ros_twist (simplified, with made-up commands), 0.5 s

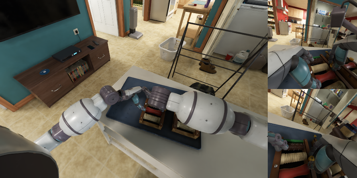R 588 -16 857, 1 0 -100, 83 -56 1, 17, tips 22 39 153, 35 78 154, 9 76 154. L 585 106 857, 2 -67 -74, -99 7 -9, 78, tips 26 -10 154, 34 -109 155, 10 -109 154. Camera 170 28 1472, 61 23 -76, 36 -93 0

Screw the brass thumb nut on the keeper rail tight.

right_twist: {linear: {x: 0.000, y: 0.000, z: 0.024}, angular: {x: 0.02, y: 0.01, z: 1.57}}
right_gripper: {position: 0.024}
right_thumb: {thumb_x: 0.000, thumb_y: -0.008, thumb_z: 0.001}
right_index: {index_x: -0.001, index_y: 0.005, index_z: 0.000}
right_middle: {middle_x: 0.000, middle_y: 0.009, middle_z: 0.001}
left_twist: {linear: {x: 0.000, y: 0.000, z: 0.000}, angular: {x: 0.00, y: 0.00, z: 0.00}}
left_gripper: {position: 0.082}
left_thumb: {thumb_x: 0.000, thumb_y: 0.000, thumb_z: 0.000}
left_index: {index_x: 0.000, index_y: 0.000, index_z: 0.000}
left_middle: {middle_x: 0.000, middle_y: 0.000, middle_z: 0.000}
